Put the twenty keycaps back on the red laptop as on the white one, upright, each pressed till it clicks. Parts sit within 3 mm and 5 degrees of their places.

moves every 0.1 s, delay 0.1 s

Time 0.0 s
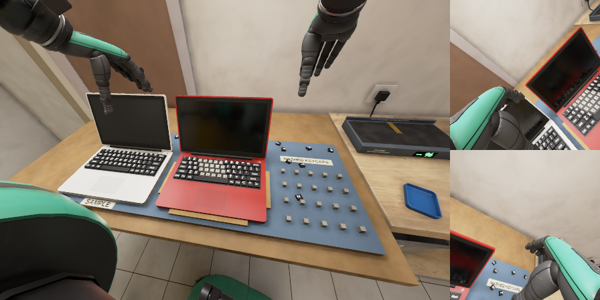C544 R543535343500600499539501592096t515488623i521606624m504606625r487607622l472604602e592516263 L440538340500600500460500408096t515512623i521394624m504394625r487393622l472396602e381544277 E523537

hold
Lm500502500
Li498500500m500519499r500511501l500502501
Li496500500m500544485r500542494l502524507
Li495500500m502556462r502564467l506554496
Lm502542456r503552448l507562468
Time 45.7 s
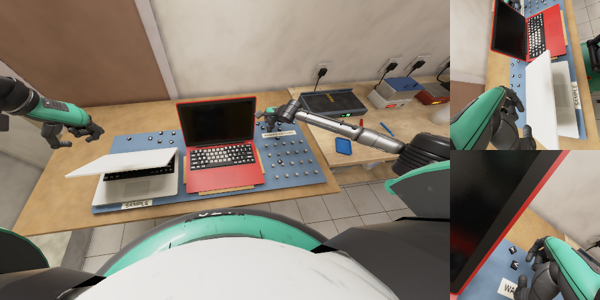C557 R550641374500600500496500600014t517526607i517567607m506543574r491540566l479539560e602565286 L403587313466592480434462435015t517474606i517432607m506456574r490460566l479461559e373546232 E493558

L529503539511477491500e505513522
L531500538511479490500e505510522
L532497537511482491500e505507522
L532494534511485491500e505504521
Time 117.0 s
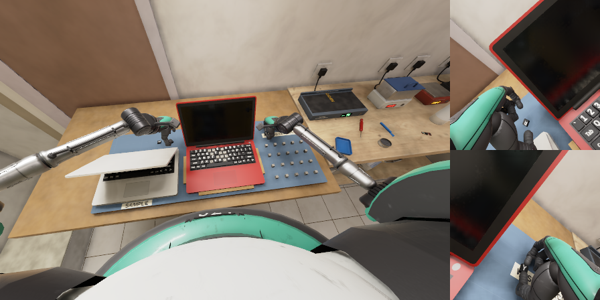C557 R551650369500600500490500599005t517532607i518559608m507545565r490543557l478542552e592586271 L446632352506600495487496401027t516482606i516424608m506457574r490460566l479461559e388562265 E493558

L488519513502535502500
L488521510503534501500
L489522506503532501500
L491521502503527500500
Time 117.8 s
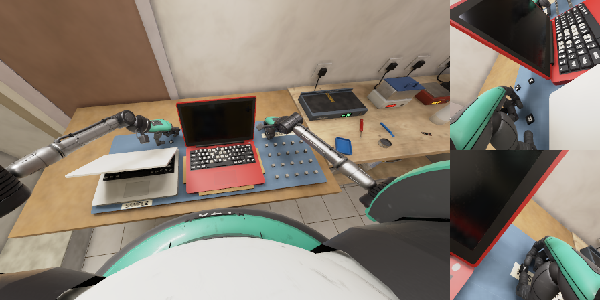C557 R551650369500600500490500599005t517532607i518559608m507545565r490543557l478542552e592586270 L437647357500600499422500438027t516482606i516424608m506457574r490460566l479461559e394564271 E493558

hold
L502505501500499500500t500499500i500502499
L504509502500498500500t501494500i501507500
L504511502t501488500i501512500
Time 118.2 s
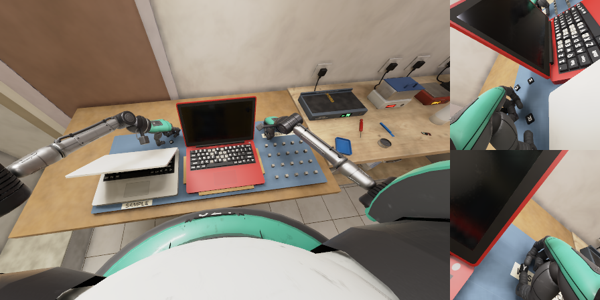C557 R551651369500600500490500599005t517532607i518559608m507545565r490543557l478542552e592586271 L437647358500600500421500439027t516482606i516424608m506457574r490460566l479461559e394565272 E493558

L502508501t501491500i500505500
L500505501t500499500i500501499m500500499r500500499l500500499
Lt500506500i501502500m500499500r500499500l500500501
Lt500501500i500504500r500500501
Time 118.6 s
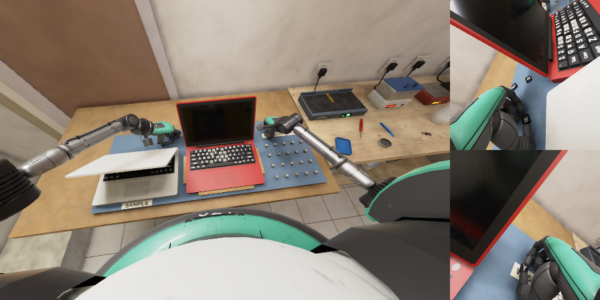C557 R551651369500600500490500599005t517532607i518559608m507545565r490543557l478542552e592586270 L438651358500600500422500437013t517473606i517432608m506457574r490460566l479461559e396566273 E493558

Lt500498500m500500501r500500501l500500501
Li500502500
Lt501495500
Lt500499499i500502499m500500499r500500499l500500499
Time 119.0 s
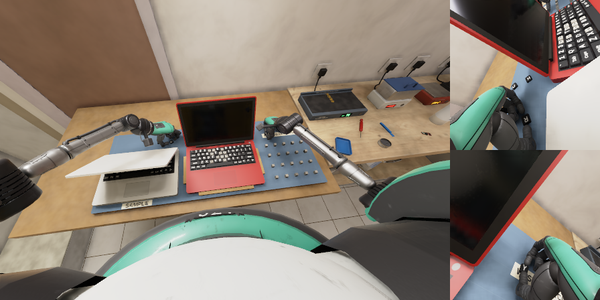C557 R551651369500600500490500599005t517532607i518559608m507545565r490543557l478542552e592586270 L438651358500600500422500437013t517474607i518435608m506456575r490460567l479461560e396566273 E493558

Rt500502499i501497499 Lt501497499i501504499m500500497r500500497l500500497
R500501499t500500501i500499500 Lt500498499i501504499l501500497
Rt500499500i500501500 Li500504499m500500497r500500497
Rt500498500i499502500 Lt500500501i500501501m500500502r500500502l500500502
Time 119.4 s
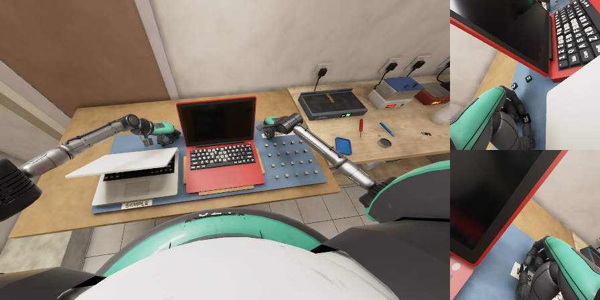C557 R551651369500600500490500599005t517532607i518559608m507545565r490543557l478542552e592586270 L438651358500600500422500437009t517471606i518438607m506456573r490460565l478461558e396566273 E493558

Rt500497500i499503500 Lt500496501i500503501
Rt500496500i499504500 Li500504501l500500502
R501497500t500493501i499509500m500499503r500500502l500499501 Lt500495500
R500492500t500493501i499509500m500499506r500500504l501498505 Lt500499499i500501499
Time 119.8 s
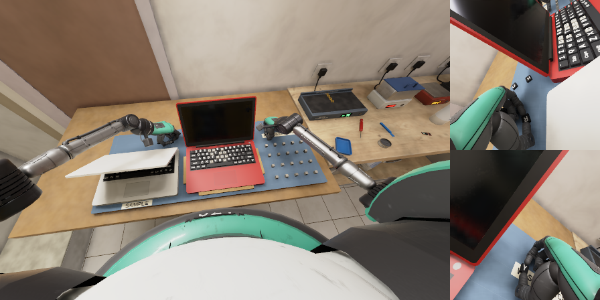C557 R551651369500600500490500599008t517529607i518561608m507545565r490543557l478542552e592586270 L438651358500600500422500437005t517468607i518441608m506457574r490460566l478461559e396566273 E493558

R500489501500497500500t500497500i500505500m500499507r500498506 Lt501497497i501503497m500500498r500500498l500500498
R500490501500491499500t500501499i500501500m500500506r500500504l500499502 Lm500500497r500500497l501500497
R500491500500484499500i500498500r500500502l500500502 Lt501496498i501505498m500500497
R501491500500479498500t500502499r500500502 Lt500496498m500500497r500500497l501499497
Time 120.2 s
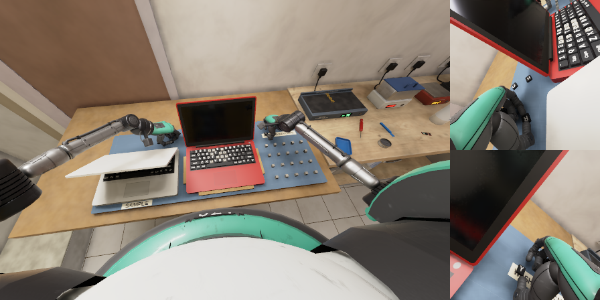C557 R551648369500600500485500599017t517524607i517569608m507543572r490541562l478539556e594584271 L438651358500600500422500437004t518468606i518440608m507457572r490460564l479461558e396566273 E493558

R501491500501476498500m500500501 Lm500500497r500500497
R501491501501475498500l501500502 Lt499496498m500500497l500500498
R500493500501474499500r500499501 L500498500m500500497r500500497l500500498
R500495500501474499500 L500493499
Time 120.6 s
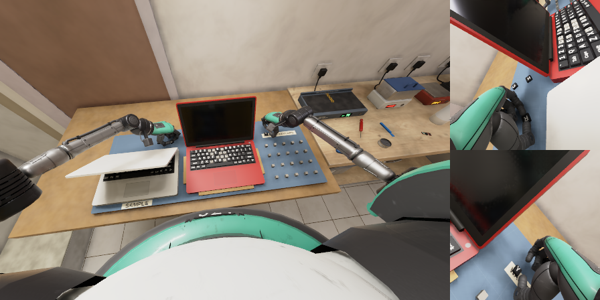C557 R552644369503600502454500589014t517526606i517567608m507544574r490541564l478540558e599578274 L438651358500600500422500437004t518468607i518440608m507456569r490460561l479460555e396566273 E493558

R500497500501475499500r500499501l500500501 L494488500m500500497r500499498l500499498
R500498500501475499500 L485484500
R500499500501474499500 L472484500499501500500
R500500499501474499500r500500501 L460486499499502500500m500499499r499499499
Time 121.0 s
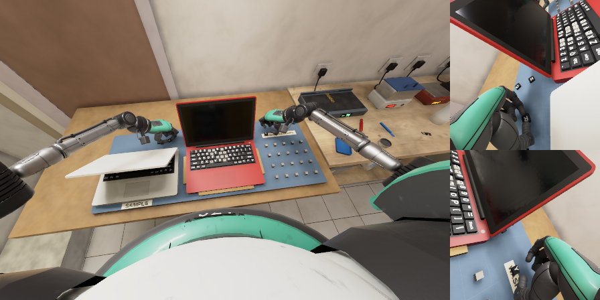C557 R552643369504600504426500568014t517526606i517567608m507544574r490540565l478539559e600575277 L436647358500600500422500437004t517468607i518440608m507456565r490459559l479459553e394564271 E493558

R499500500502475499500 L451491499500502500500
R500500499502475499500 L447497499500502500500
R500501500502474499500 L451505499500502500500
R501502500502474499500 L457513500500502500500
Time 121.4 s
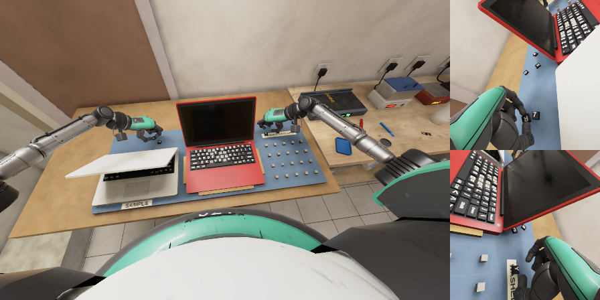C557 R552643369503600508407500538014t517526606i517567608m507544574r490540566l478539560e597574282 L418644358500600500421500439005t517468607i518440608m507456564r490458558l479459552e391563269 E493558

R500505500502475499500 L470517500
R500506499501477499500 L485515500
R500506499501480500500 L497511500
R500505499501483500500 L500509500
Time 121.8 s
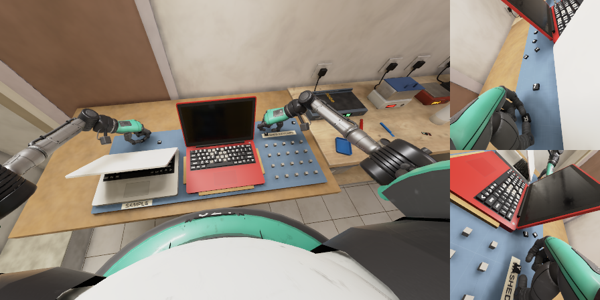C557 R552645369500599511400500504014t517526606i517567608m507544574r490540566l478539560e591574288 L405649358501600500419500441005t517468607i518440608m507456564r490458558l479459552e395565272 E493558

R500504499501488500500 L500506500
hold
hold
hold
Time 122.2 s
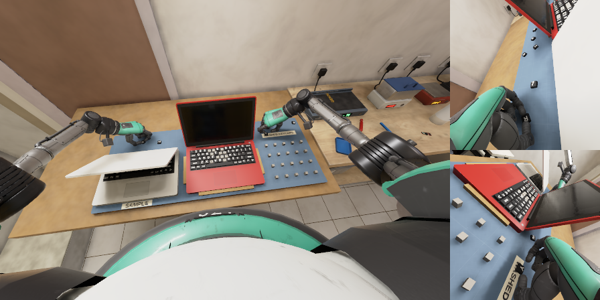C557 R551646369498599512401499487014t517526606i517567608m507544574r490540566l478539560e586573292 L405652358500600500419500441005t517468607i518440608m507456564r490458558l479459552e397567273 E493558

R498505501t500502500i500497500
R495511502500500499500t500501500i500498499r500500499
R495512502t500504499i501496498m500500497r500500497l501500498
R498508501t500501500i500499500m499500500r501500500l501500500
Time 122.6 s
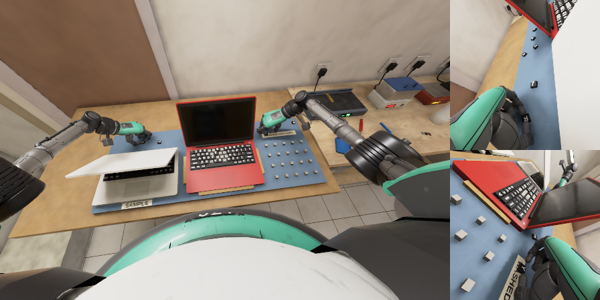C557 R550649369499599512401500486012t517527606i517565607m507544574r490540566l478539560e585574293 L405652358500600500419500441005t517468607i518440608m507456564r490458558l479459552e397567273 E493558

R500504500t500501500i500498500r501500500
Rt500500501i500500501m500500502r500500502
Ri500499500r499500500
Rt500503499i500496499m500500498r499500498l500500498
Rt500501500i500500501m500500501r499500500l500499500
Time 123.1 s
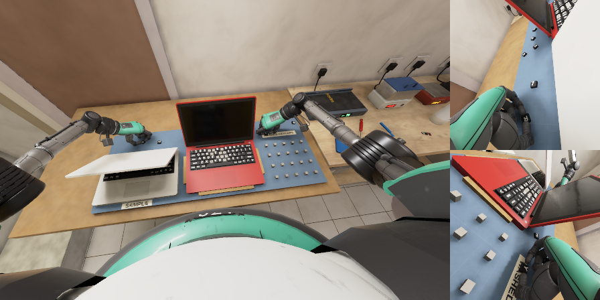C557 R550651369499599512401500487009t517529606i518564607m506543574r490540566l479539559e583574293 L405652358500600500419500441005t517468607i518440608m507456564r490458558l479459552e397567273 E493558

Rt500505500i500496501m500500501r500500501 Lt500498499i500503499
Ri500496501l500500501 Lt500500501i500501500
L500500500t500501500i500499500
Rt500501500i500499500 Lt500502500i500498500
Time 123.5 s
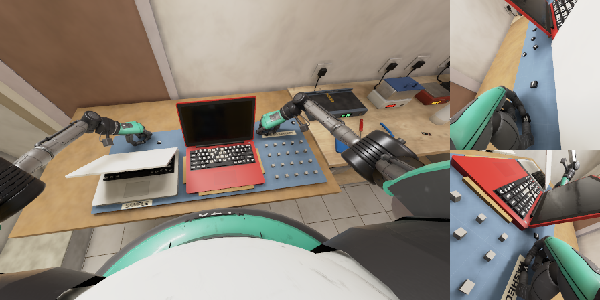C557 R550650369499599512401500487004t517533606i518561608m506543574r490540566l479539559e583574294 L405652358500600500419500441005t517468607i518440608m507456564r490458558l479459552e397567273 E493558

Rt500500498i500497498m500500499r500500499 Lt500503500i500497500
Rt501502498i501496497m500500497r500500497l501500497 L500500500t500503500i500496500
L500497500t500505500i499492500m500501504r500500502l500500502
Rt501504499i501496499m500500497r500500497 L500492500i499492500m500500506e493493498
